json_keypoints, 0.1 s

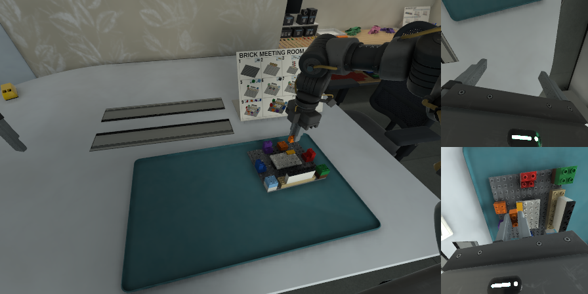R 586 -412 107, -1 1 -100, -99 -13 1, 14. L 449 320 307, 0 0 -100, -90 43 0, 110. Base. Camera 129 -21 582, 69 -18 -70, -25 -97 0
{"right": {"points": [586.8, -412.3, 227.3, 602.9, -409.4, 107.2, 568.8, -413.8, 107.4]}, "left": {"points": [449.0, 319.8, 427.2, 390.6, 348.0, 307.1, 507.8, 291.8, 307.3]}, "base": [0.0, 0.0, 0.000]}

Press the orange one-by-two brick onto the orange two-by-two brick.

{"right": {"points": [627.4, -406.1, 205.3, 637.4, -405.6, 85.3, 617.1, -406.5, 85.3]}, "left": {"points": [449.7, 320.2, 426.8, 391.1, 348.2, 306.7, 508.3, 292.0, 306.8]}}
